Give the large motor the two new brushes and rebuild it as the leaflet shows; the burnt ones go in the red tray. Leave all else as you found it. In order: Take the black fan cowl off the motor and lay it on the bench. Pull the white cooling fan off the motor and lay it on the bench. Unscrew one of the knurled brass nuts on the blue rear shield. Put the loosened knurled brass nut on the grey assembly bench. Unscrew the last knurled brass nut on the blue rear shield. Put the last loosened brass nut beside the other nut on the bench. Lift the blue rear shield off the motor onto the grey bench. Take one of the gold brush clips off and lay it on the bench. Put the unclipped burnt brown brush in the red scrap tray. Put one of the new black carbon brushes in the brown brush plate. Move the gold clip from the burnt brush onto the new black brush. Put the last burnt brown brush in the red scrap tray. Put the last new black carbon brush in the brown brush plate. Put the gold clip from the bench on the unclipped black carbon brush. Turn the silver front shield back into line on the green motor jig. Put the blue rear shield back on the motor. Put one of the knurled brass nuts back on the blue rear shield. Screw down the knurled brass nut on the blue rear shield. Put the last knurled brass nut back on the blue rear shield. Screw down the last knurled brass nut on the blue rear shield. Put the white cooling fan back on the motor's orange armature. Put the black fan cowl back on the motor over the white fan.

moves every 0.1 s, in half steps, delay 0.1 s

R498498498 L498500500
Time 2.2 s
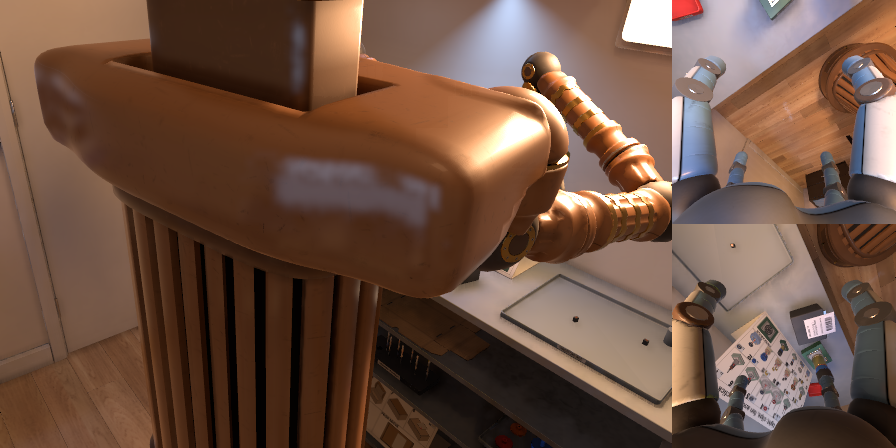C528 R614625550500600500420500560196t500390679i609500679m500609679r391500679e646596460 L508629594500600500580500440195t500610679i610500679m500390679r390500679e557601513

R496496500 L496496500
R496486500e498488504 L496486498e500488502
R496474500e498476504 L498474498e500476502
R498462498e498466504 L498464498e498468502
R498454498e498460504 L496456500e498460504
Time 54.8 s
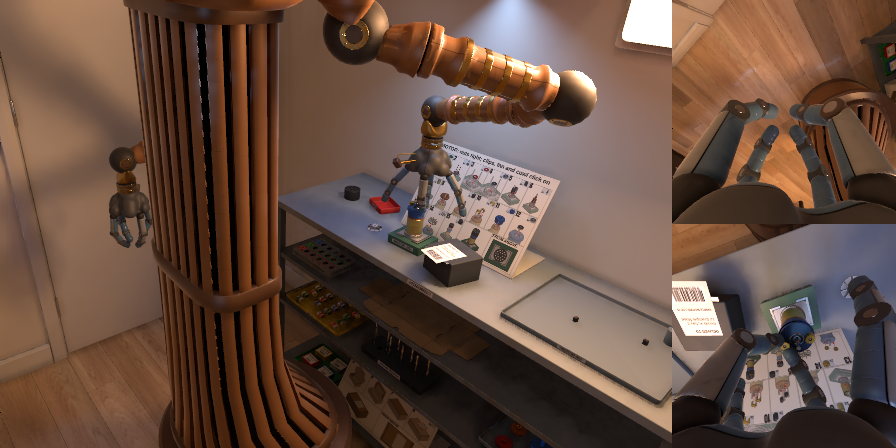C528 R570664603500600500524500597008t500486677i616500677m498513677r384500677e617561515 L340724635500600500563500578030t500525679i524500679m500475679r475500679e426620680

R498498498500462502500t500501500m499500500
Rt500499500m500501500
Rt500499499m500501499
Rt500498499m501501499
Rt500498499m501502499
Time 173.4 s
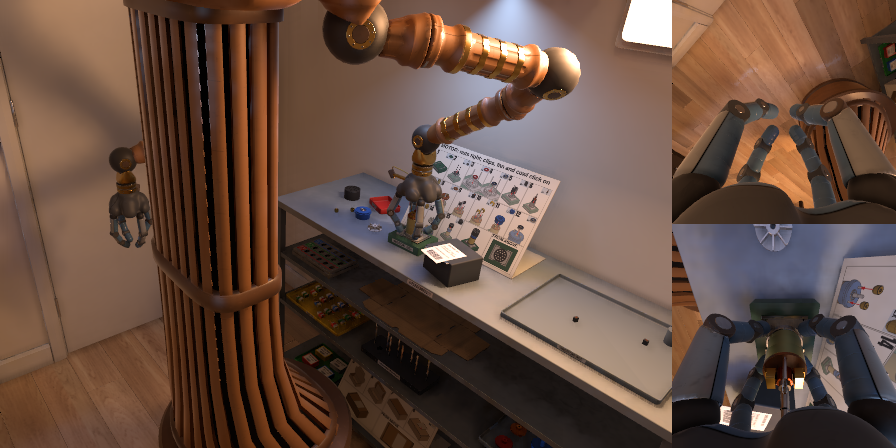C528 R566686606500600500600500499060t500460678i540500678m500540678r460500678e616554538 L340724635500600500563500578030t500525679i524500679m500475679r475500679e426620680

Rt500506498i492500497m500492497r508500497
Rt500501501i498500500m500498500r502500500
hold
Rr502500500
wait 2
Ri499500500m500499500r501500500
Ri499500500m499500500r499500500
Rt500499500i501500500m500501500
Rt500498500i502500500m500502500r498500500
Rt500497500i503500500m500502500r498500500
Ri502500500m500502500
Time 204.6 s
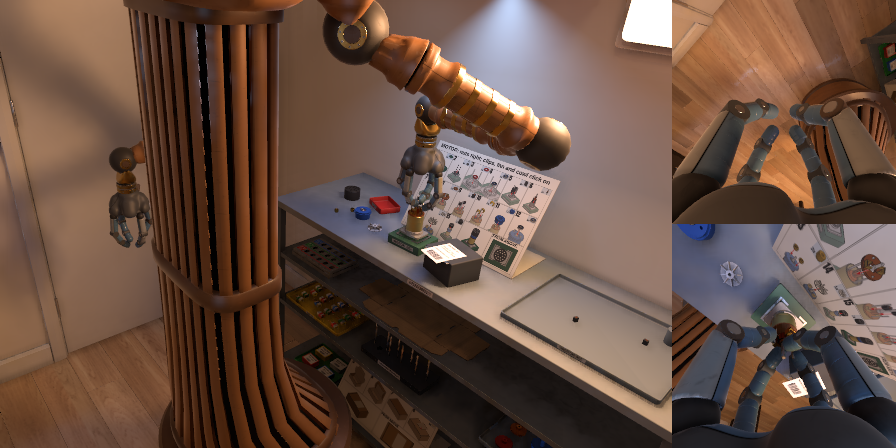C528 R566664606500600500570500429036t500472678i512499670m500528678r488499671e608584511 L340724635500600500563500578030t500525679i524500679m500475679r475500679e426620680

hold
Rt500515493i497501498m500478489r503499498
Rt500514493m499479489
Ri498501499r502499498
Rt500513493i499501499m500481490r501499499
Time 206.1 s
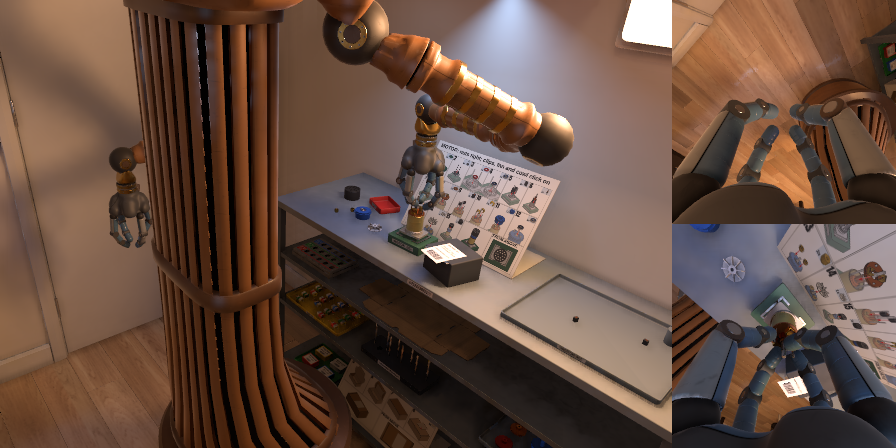C528 R567663606501600500577500436037t500472678i513500671m500528678r488499671e609581512 L340724635500600500563500578030t500525679i524500679m500475679r475500679e426620680

R498496498500464500500i499499500m499482491e511474511
R500494498500464500500
R500496498500464500500t500510496i493498497m502490496r503501499
R500504496500464500500t500505499i496502499m501496499r501501500e509476509
R500504496500464500500t500504499i499502501m501497500r500501501
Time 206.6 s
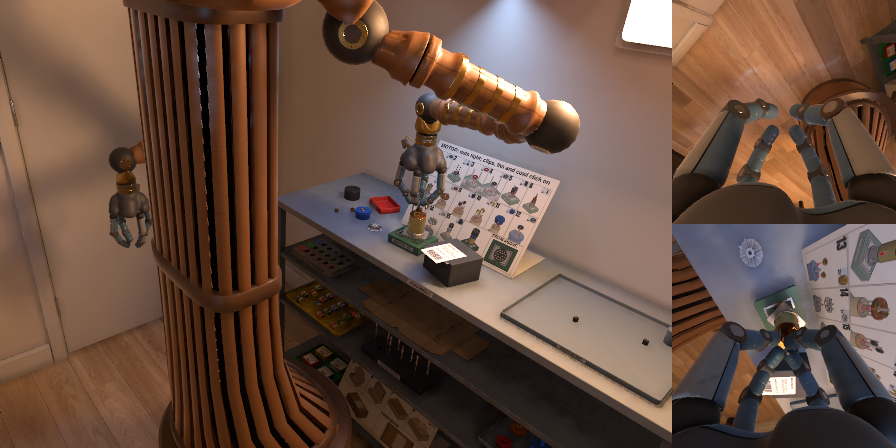C528 R566663606500600500594500466016t500479675i513498671m499515672r489499671e612575514 L340724635500600500563500578030t500525679i524500679m500475679r475500679e426620680

R500498498500510500500t500492505i517502509m502514508r484501508
Rt500490505i520502509m503517508
Rt500490504m503519508
Rt500498500i503500501m503518507
Rt500502499i497499499m503517506
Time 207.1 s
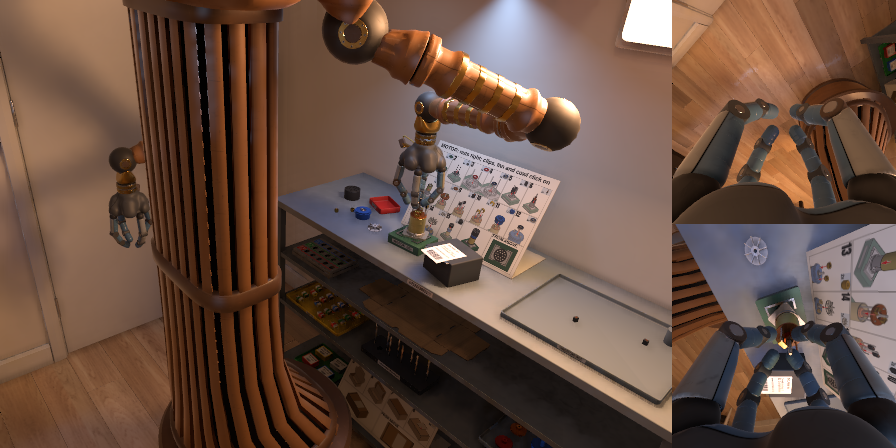C528 R566662606500600500595500469030t500471680i530501680m499520676r475500678e612575515 L340724635500600500563500578030t500525679i524500679m500475679r475500679e426620680

Rm503512504
R502502496500490502500i498500499m503505501
R502504496500476502500m502499500
R502504496500468500500m499492497
R500502498500464500500m498490497
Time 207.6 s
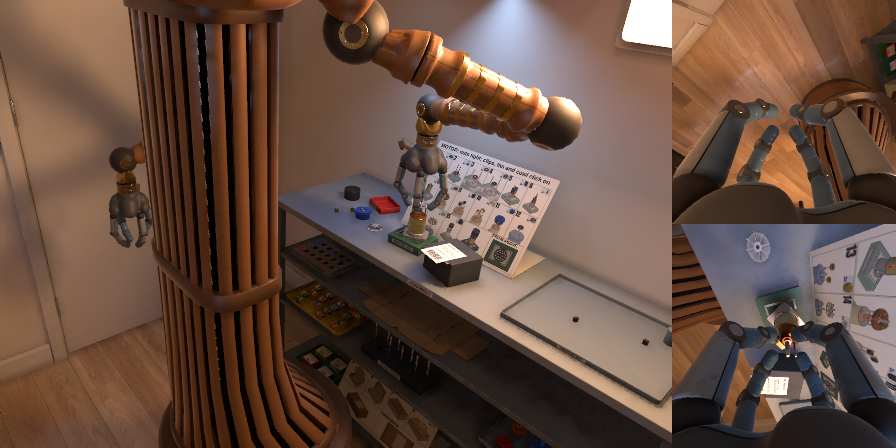C528 R567663606500600500597500477045t500473679i527500679m502538682r474500679e613574515 L340724635500600500563500578030t500525679i524500679m500475679r475500679e426620680

R500500498500464500500m498492497e509476511
R500500498500464500500m499492497
R498498498500464500500m499493497
R498498498502464502500m499494498e507474511
R498498496500464500500
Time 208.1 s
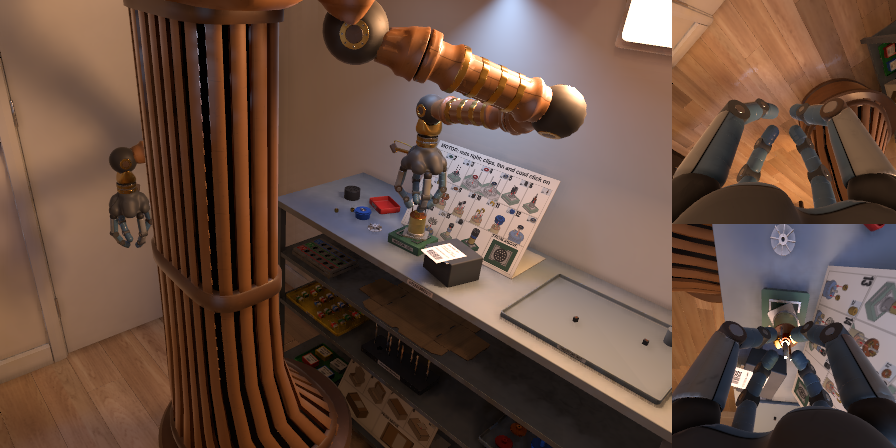C528 R567664606500600500599500511036t500473679i527500679m500528679r474500679e615568518 L340724635500600500563500578030t500525679i524500679m500475679r475500679e426620680

R500498496500464500500m499497499
R500500498500464500500m500501501
R500500498500464500500m500502501
R500498498500464500500
R500498498500464500500e505478510
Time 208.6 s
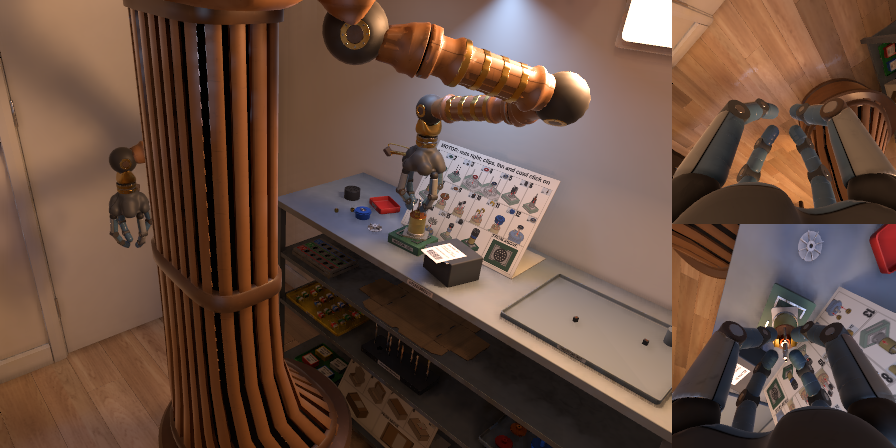C528 R567664606500600500589500545033t500473679i527500679m500525679r474500679e616562520 L340724635500600500563500578030t500525679i524500679m500475679r475500679e426620680

R498500498500468502500
R498500498500472502500
R500500496500480500500
R500504496500488500500
R500508498
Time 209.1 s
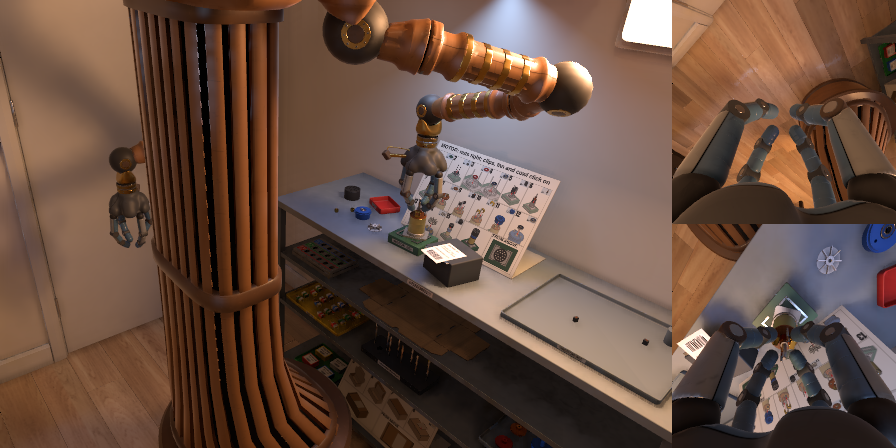C528 R567664606500600499573501568034t500473679i527500679m500526679r474500679e617558523 L340724635500600500563500578030t500525679i524500679m500475679r475500679e426620680

R500510498e500502504
R500508498e500500504
Rm501502501
R498506496500500500500
Rm501503502
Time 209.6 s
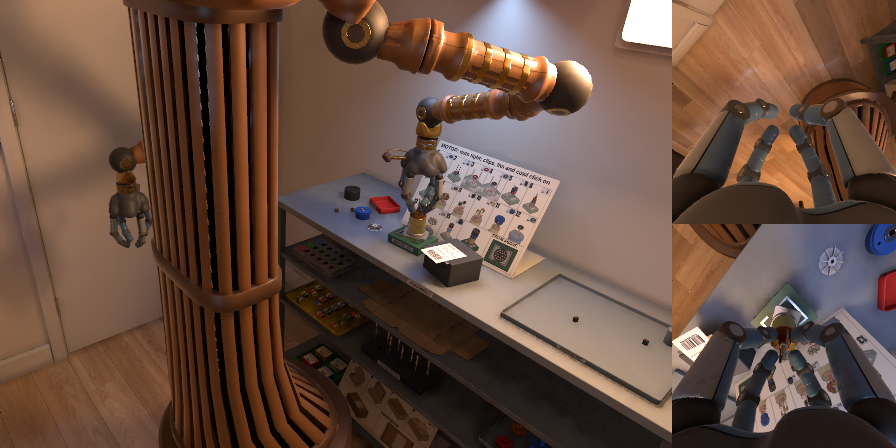C528 R567666606500600500572500570032t500473679i527500679m499525678r474500679e617558523 L340724635500600500563500578030t500525679i524500679m500475679r475500679e426619680

R500500498500500500500m501504502
hold
Rm501505502
Rm500501501
Rm500499500
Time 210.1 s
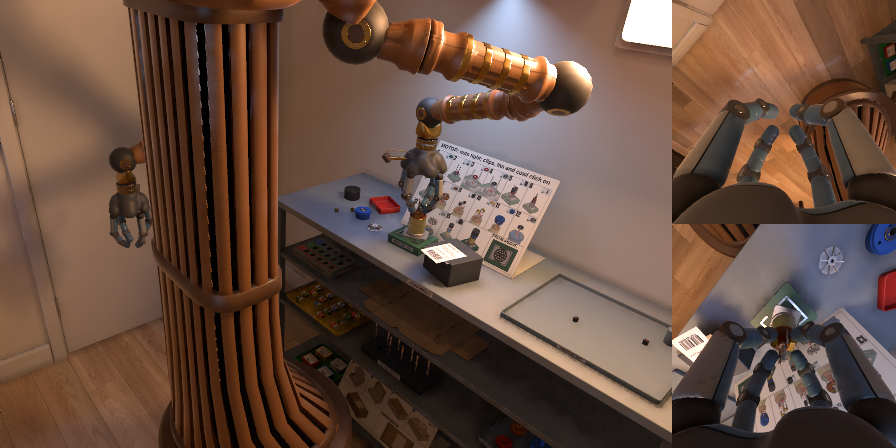C528 R567666607500600500571500570036t500473679i527500679m500528679r474500679e617558523 L340724635500600500563500578030t500525679i524500679m500475679r475500679e426620680

Rt500499500i502500500m500500499r498500500
Rt500493500i507500500m500506499r492500500
Rt500488500i512500500m500512500r487500500
Rt500489500i512500500m500512500r488500500
Rt500493500i508500500
hold
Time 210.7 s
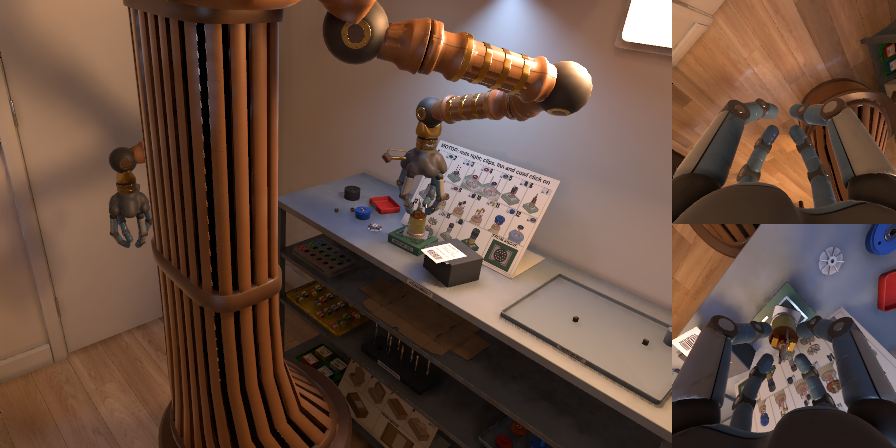C528 R567666607500600500571500570058t500461679i539500679m500539679r462500679e617558523 L340724635500600500563500578030t500525679i524500679m500475679r475500679e426620680

hold
hold
R498506496500506500500t500498500i502500500m500502500r498500500
R499512494500514500500t500496500i504500500m500504500r496500500
R501518494500524500500r496500500
R502522496500530500500
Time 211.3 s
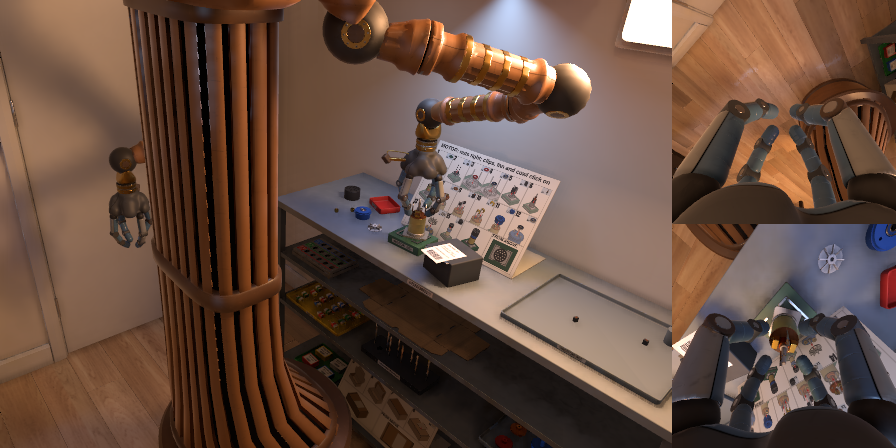C528 R567667606500600500575500566066t500457679i542500679m500542679r458500679e617560523 L340724635500600500563500578030t500525679i524500679m500475679r475500679e426620680

R502522496500530500500
R502520496502526500500e495520492
R502530496502518500500e492522499
R500540498500510500500
R498544498
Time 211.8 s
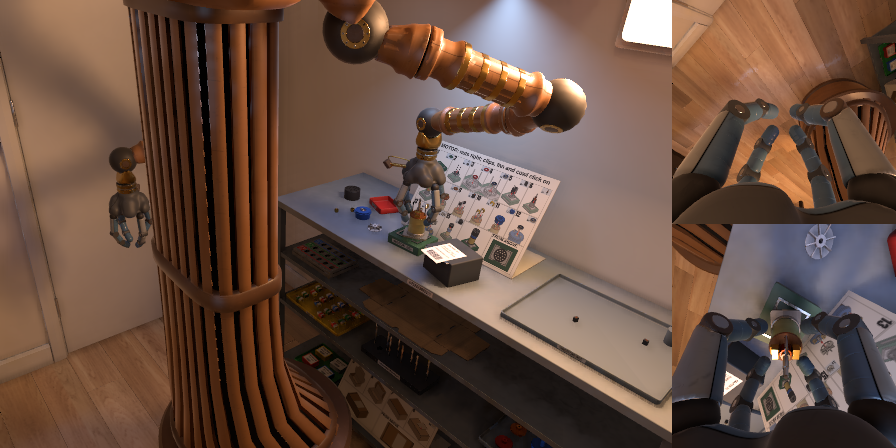C528 R568674606500600500589500546070t500455679i545500679m500545679r455500679e615567520 L340724635500600500563500578030t500525679i524500679m500475679r475500679e426619680

R500540498t500503500i497500500m500498500r503500500
R500532498t500505500i495500500m500495500r505500500
R500522498t500501500i499500500m500499500r502500500
R498512498t500507498i490500497m500490497r510500497
Rt500501500i498500500m500498500r502500500
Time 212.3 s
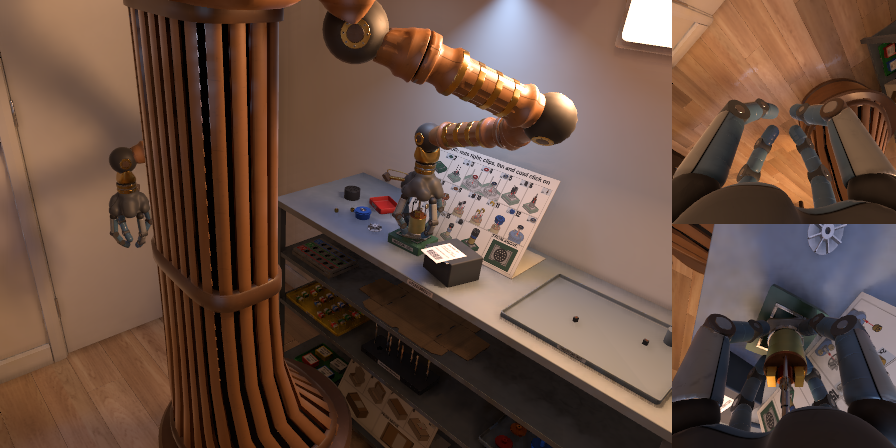C528 R568684606500600499590501544063t500459679i541500679m500542679r459500679e612574521 L340724635500600500563500578030t500525679i524500679m500475679r475500679e426619680

Rt500505498i494500498m500494498r506500498
Rt500498501i502500501m500502501r497500501
Ri502500501
R500500498i503500501
R502502500m500501501
hold
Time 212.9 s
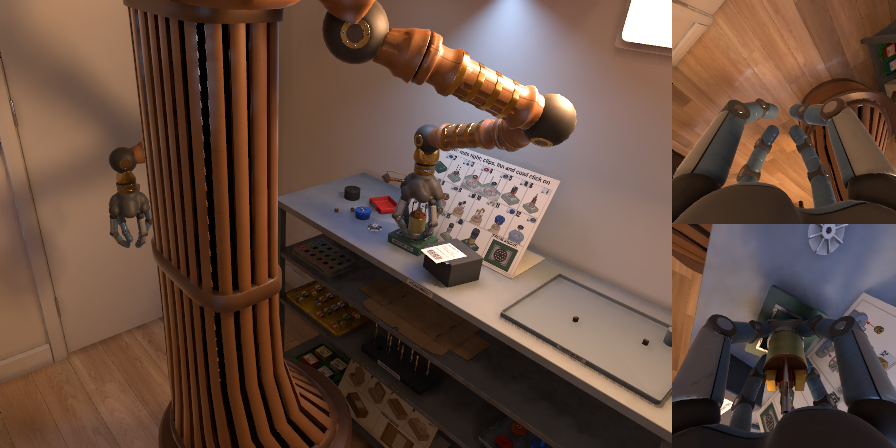C528 R568685606500600500590500544060t500460679i539500679m500540678r461500678e612574521 L340724635500600500563500578030t500525679i524500679m500475679r475500679e426619680

R500500498
Rt500503500i498500500m500498500r502500500
Rt500505500i496500500m500495500r504500500
Rt500505500i496500500
Rt500505500i496500500m500495500r504500500
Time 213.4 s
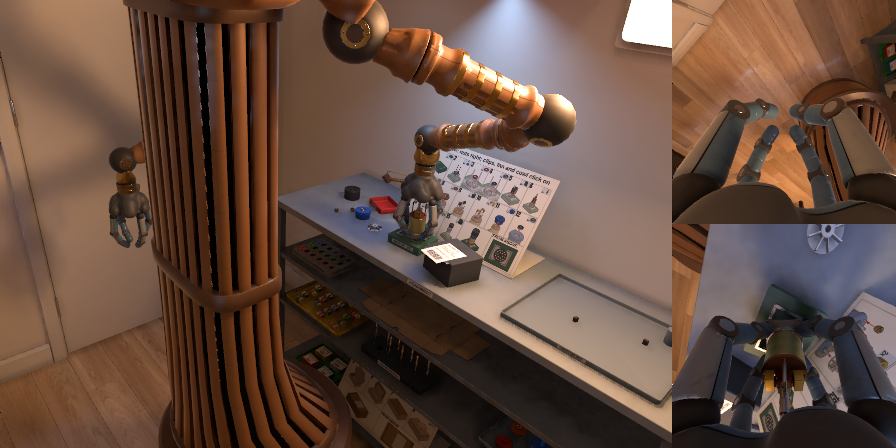C528 R568685606500600500590500544054t500464679i538500679m500537679r463500678e612574521 L340724635500600500563500578030t500525679i524500679m500475679r475500679e426619680

Rt500500499i501500500m500501500r504500500
Rt500502499i498500499m500498499r501500500
Rt500508497i489500496m500489496r509500496
Rt500514494i480500492m500480492r517500492
Rt500517492i476500489m500475489r522500489
hold
Rt500513495i481500492m501480491r515501494
Ri486500494m501485493r514501494
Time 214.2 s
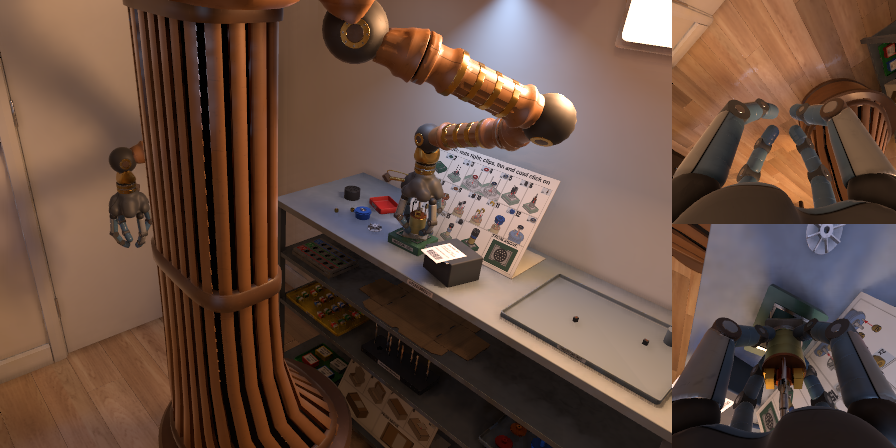C528 R568684606500600500590500544042t500470677i531500676m499531677r470499676e612574521 L340724635500600500563500578030t500525679i524500679m500475679r475500679e426619680

R498508496t500511495i485500493m501483492r515501493
R496506496500496500500t500512494i483500492m501482492r517500492
R494506497500490500500
R494506497500486502500e503490514
R492506497500484502500
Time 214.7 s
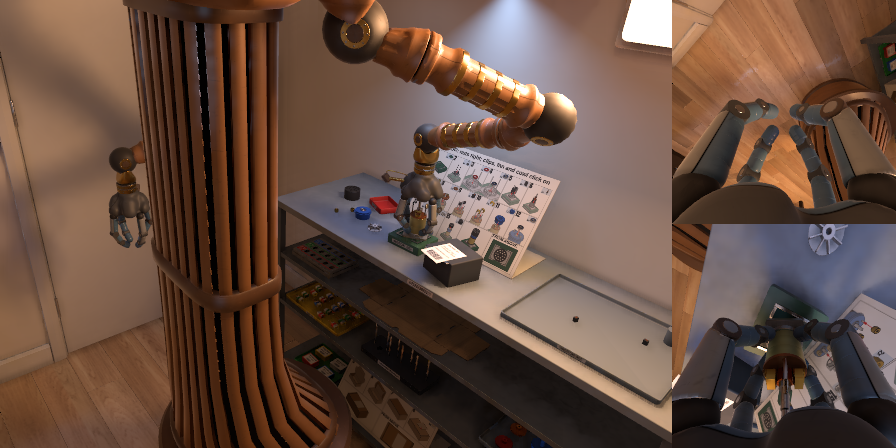C528 R568684606501600500588499547042t500470677i531501677m498531677r469499677e613574521 L340724635500600500563500578030t500525679i524500679m500475679r475500679e426619680

R492506497500482502500
R492506497500478502500
R494506497500472502500
R496506498500466502500
R496506498500462502500
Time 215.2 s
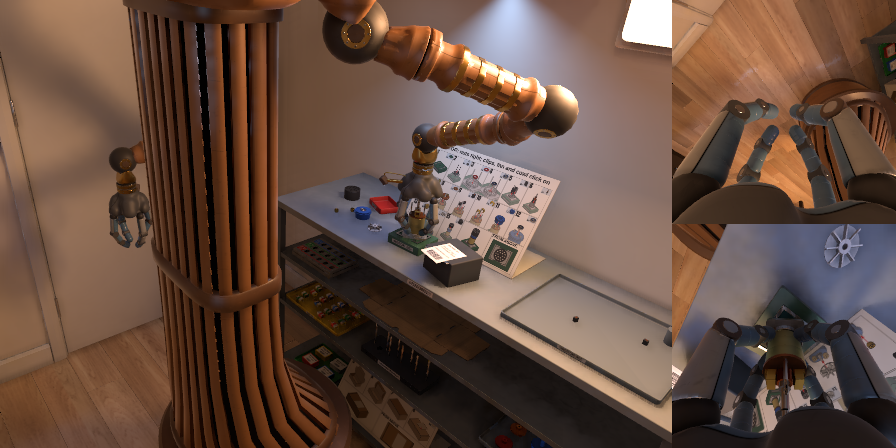C528 R567684606501600500578499563042t500470677i530502677m497531677r469498677e614570524 L340724635500600500563500578030t500525679i524500679m500475679r475500679e426619680

R498506498498462502500e506476521
R498506498498462502500
R498506498500460502500
R498506496500460502500
R498506496500460502500e502478522
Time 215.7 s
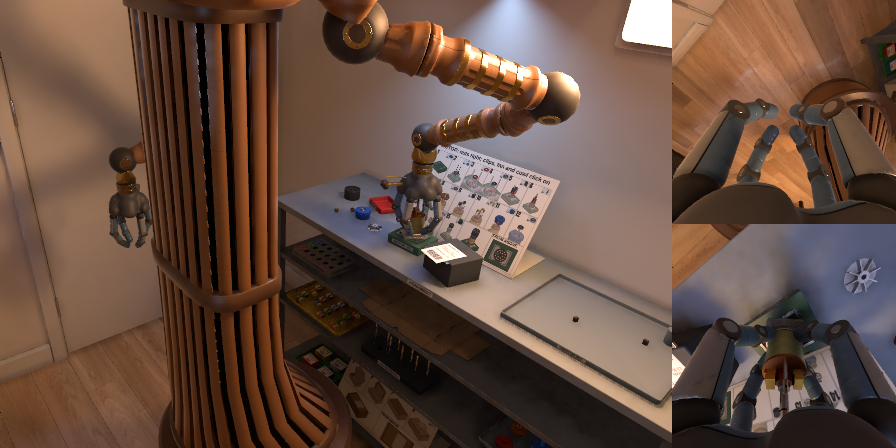C528 R567684606501600500552500585042t500469677i530502677m497531677r469498677e615564529 L340724635500600500563500578030t500525679i524500679m500475679r475500679e426619680

R498506498500460502500
R498506498500462502500
R498506498498464502500
R498506498500466502500
R498506500500470502500e500484518
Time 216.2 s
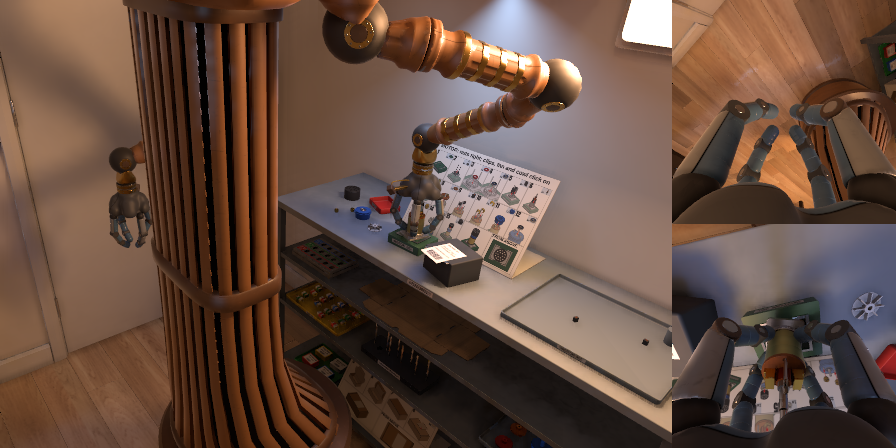C528 R567684606501600500520500598042t500469677i530503676m496530677r469496677e616558533 L340724635500600500563500578030t500525679i524500679m500475679r475500679e426619680

R496506500500476502500
R496506502500484502500
R496506502500488502500
hold
hold
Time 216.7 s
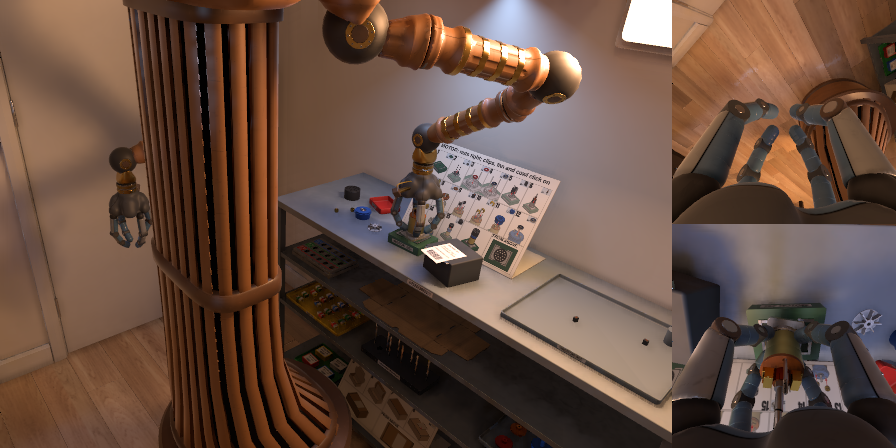C528 R567684606501600499503501600042t500468677i529504676m493530676r469494677e616555536 L340724635500600500563500578030t500525679i524500679m500475679r475500679e426619680

R494504501502492502500
R492504503502488502500
R490502503500484502500
R490502503500480504500
R490502503502476504500
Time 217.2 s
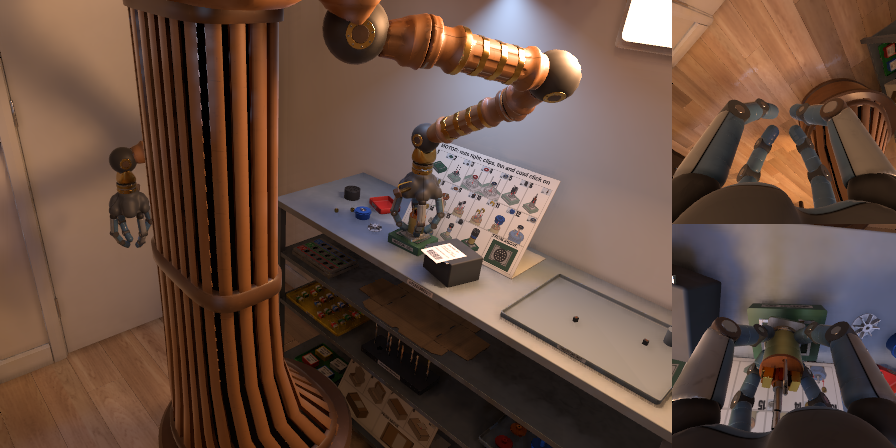C528 R567684606502600499498501600042t500468677i529505676m492529676r468493677e616554537 L340724635500600500563500578030t500525679i524500679m500475679r475500679e426619680

R492502503502476504500
R492502503502480504500
R494502503502486504500e497494514
R494502503500490502500
R494502503500494502500t500515494m509483492r518511492
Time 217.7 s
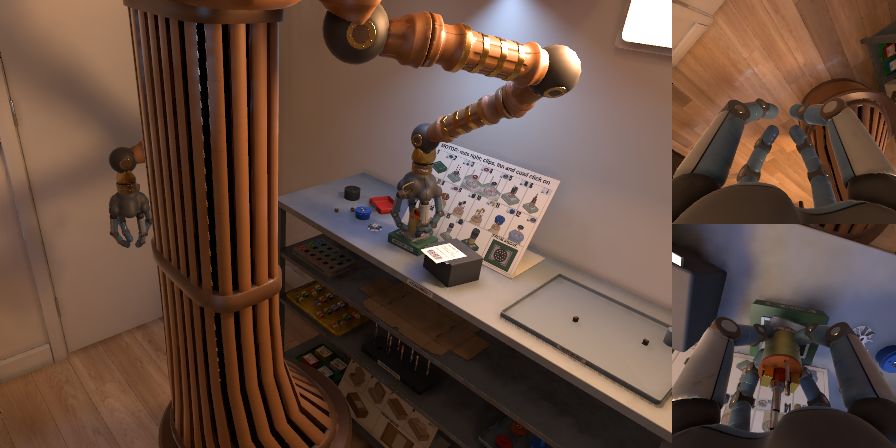C528 R567684606501600499483501599042t500467678i528505676m491529676r468489676e616552539 L340724635500600500563500578030t500525679i524500679m500475679r475500679e426619680

R496502502502504502500
R498502500502510502500t500512495i489496494m504487494r514509494
R498500500502508502500t500504498i496499498m501495498r505502498
R498500500502504502500t500500499i500501500m498500500r499499500
R498500500t500499500i501502500m498500500r498498500
